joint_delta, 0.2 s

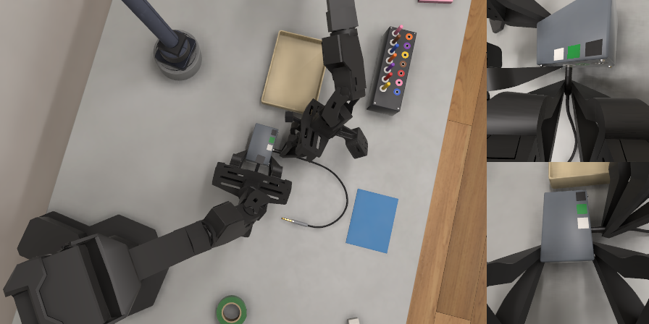R joints 44 7 133 66 33 71, 248 -146 827, -9 61 -78, 99 13 -1, 50. L joints 57 49 60 42 55 36, 299 -112 829, -28 -59 -76, -6 80 -60, 7. Camera 263 -256 1683, -5 11 -99, 92 38 0

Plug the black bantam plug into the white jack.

R498500499495504502496 L499500503506496496496
